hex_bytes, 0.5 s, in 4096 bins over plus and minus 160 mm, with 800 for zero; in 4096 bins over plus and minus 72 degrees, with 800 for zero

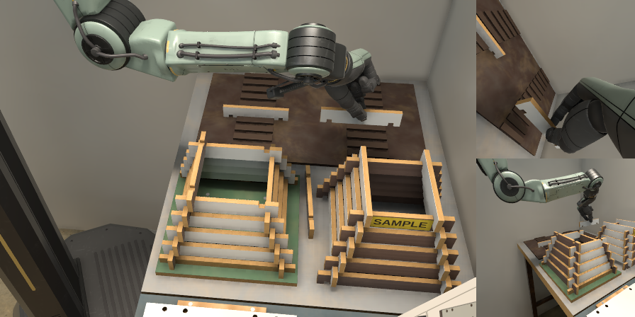R 224 647 738, 50 86 -9, 22 -2 98, 0, tips 20 45 148, 22 69 150, 8 52 82, -13 48 73. Base. Camera 818, -2 73 69, 100 2 0

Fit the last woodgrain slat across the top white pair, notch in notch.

BC24883667BB80E807FFA8008008008008008008018087CE8008117D4800800800
